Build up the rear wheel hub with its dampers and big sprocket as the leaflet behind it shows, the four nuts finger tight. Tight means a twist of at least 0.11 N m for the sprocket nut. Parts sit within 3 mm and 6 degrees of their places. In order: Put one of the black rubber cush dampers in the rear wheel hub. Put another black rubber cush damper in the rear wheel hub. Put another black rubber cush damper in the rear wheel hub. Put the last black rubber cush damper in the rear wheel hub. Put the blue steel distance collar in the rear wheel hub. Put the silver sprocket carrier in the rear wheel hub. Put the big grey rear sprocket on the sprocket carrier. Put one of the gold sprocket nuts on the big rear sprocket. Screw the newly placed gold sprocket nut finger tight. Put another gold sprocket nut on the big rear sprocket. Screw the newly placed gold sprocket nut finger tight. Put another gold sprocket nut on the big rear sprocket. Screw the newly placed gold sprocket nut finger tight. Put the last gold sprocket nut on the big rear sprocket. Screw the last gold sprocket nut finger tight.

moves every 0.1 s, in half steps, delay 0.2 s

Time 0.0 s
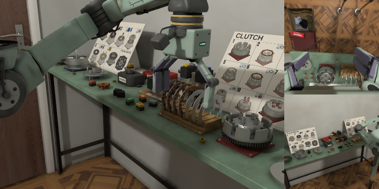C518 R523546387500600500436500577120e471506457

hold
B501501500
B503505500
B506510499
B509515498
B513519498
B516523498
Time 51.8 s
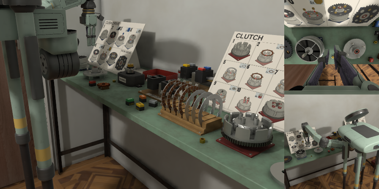C518 R435547615500600501559501419023e381512547

R587500400498498498500
R587500402e508498504
R587500402e518502514
R587500402e527502521
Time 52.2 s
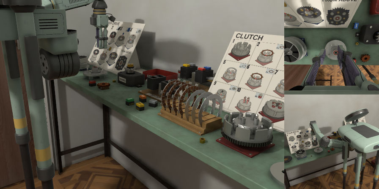C518 R450547597499600501560501420036e380510545

R587500402498498500500e535502527
R587500402e545498529
R587498402e553498531
R587500402e561488526
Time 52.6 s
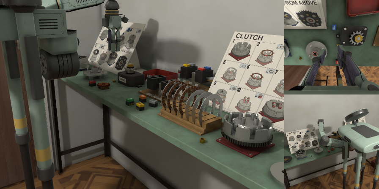C518 R470547574499600501561501420036e388509550

R587500402e573494532
R585500404498498498500e581500534
R587500402498498498500e589488526
R587500402e596482519
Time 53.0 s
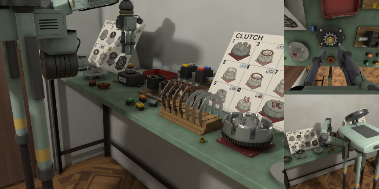C518 R488547553499600501561501421036e403508556

R587498402e608492519
R587500402e616500515
R587500404e622506509
R587500402498498498500e622498495
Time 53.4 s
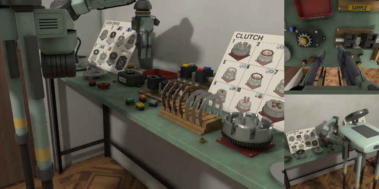C518 R504547534499600501561501421036e419505559

R585500404e626508489
R587500402e627504478
R585502404e617492463
R585498406e617504457
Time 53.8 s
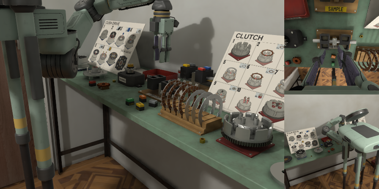C518 R522547513500600500562500422036e446506558

R587498404500498498500e622512447
R587502404e612506437
R585500406e596494427
R585498402e592494419
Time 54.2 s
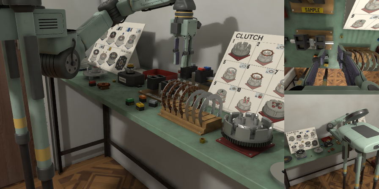C518 R539547492499600500562501422036e472506548

R587500404
R589500404500498498500
R585502406
R587510404
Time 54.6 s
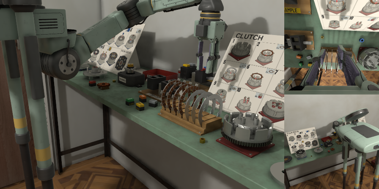C518 R557547471499600500563501422036e493506530

R585522410
R572544424
R556566444
R537582465
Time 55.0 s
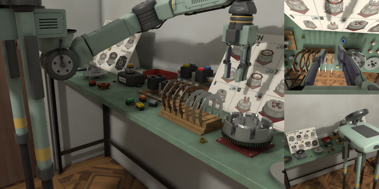C518 R576550448499600500563501423036e510510502

R520586485
R510574496
R504552502498498498500
R500524502
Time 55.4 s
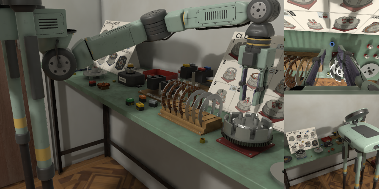C518 R582565441499600501563501423036e514517497

R500510502
hold
hold
hold
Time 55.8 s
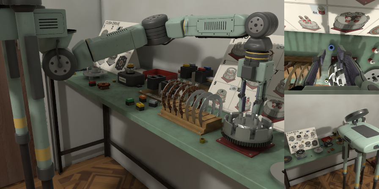C518 R583572441500600500564500423036e514520499

R500520502
R500540502
R500544502
R502534502
R500522502
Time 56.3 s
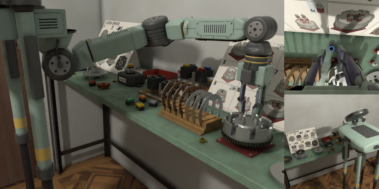C518 R583578441500600500564500423036e515523501

R500512500
hold
hold
R500500500502500500464
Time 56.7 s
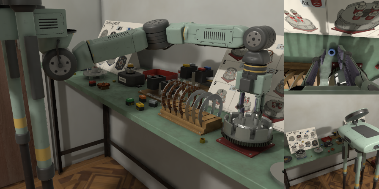C518 R583582442500600500564500423036e515524501

hold
hold
hold
hold
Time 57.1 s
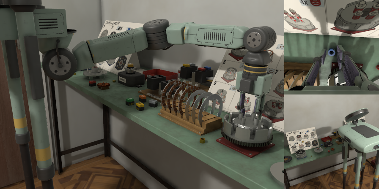C518 R583582442500600501564500423029e515524501

hold
hold
hold
hold
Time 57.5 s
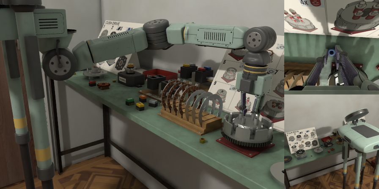C518 R583582442500600501564500423020e515524501

hold
R500480500
R500460500
R500434500
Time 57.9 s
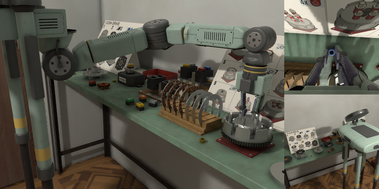C518 R583582442500600501564500423020e515524501

R500416500
R500402500
R500400498
R500404500
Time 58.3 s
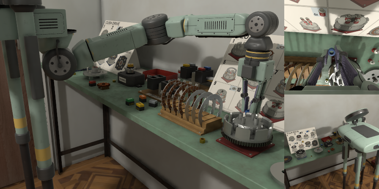C518 R583567442500600500564500423020e513516498

R500416500
R500434500
R500458500
R500480500
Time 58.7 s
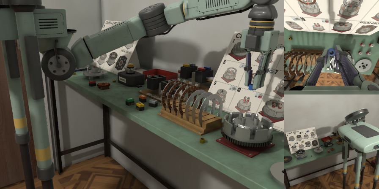C518 R583549442500600500564500423020e512510493

hold
hold
hold
hold
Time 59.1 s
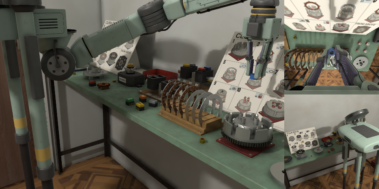C518 R583543442500600501564500423020e511508490

B500501500
B500505500
B500512500
B500521500
B500529500
B500534500
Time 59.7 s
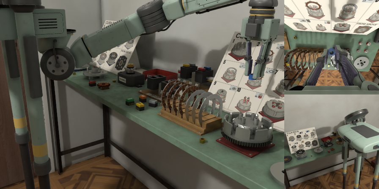C518 R581544444500600501564501423020e509508493

B500537500
B500537500
B500535500
B500531500
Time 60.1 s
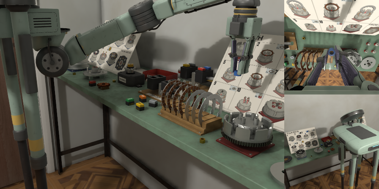C518 R574543454500600501564500423020e502508503

B500525500
B500517500
B500507501
hold
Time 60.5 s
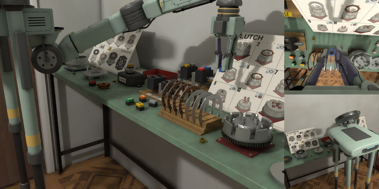C518 R566543465500600500564500423020e494508514

hold
hold
hold
hold
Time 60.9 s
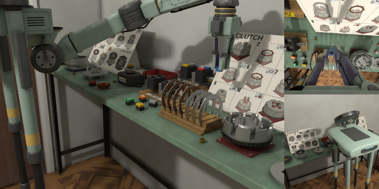C518 R565543467500600501564500423020e493508515

R486500516
R467500535
R444498560
R428498578
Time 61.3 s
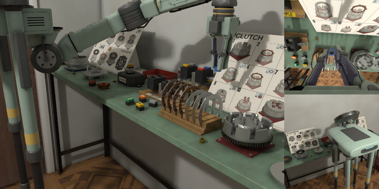C518 R563544469500600501564500423020e492508517

R418498588
R413500590
R411500592e431502606
R411500592e435524602
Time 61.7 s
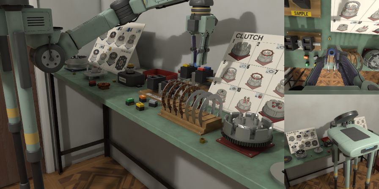C518 R547543486501600501564500423020e483504540

R411500596e427528598
R413498596
R411498596
R411498594
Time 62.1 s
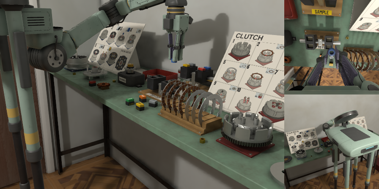C518 R527544508501600500564500423020e463507567

R413500592e392504559
R411500594e388510553
R411498594
R413500594
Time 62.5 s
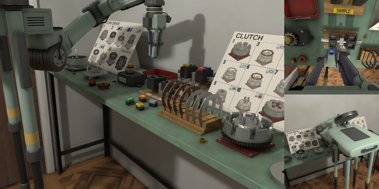C518 R508543528501600500564500423020e440509581

R411500594e381518529
R411500594e368496510
R413498594e370498500
R411498596e368496488
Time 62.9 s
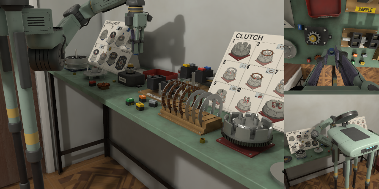C518 R490544548501600500564500423020e415512588

R411500594e375496479
R413498592e383494469
R413498592e395498465
R411500596500500502500e403500461
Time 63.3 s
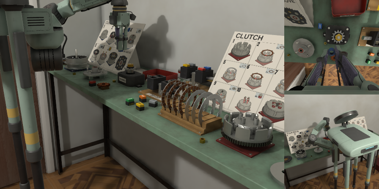C518 R472543568501600500564500423020e388512584

R413500592e415500460
R411500594e423496456
R413500592e437502462
R413500592e447494461
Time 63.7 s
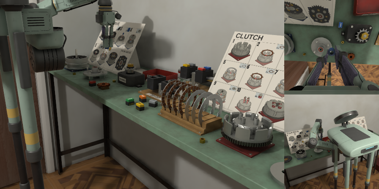C518 R456543585500600500564499423020e373512578

R413500594e457496467
R413498594e467510479
R415500592e476506483
R413502594e485488480
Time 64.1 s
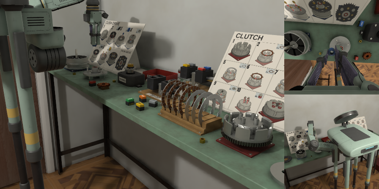C518 R437543605500600500564500423020e361512570

R413498594e490490486
R415500592e498504500
R424504584
R436510570
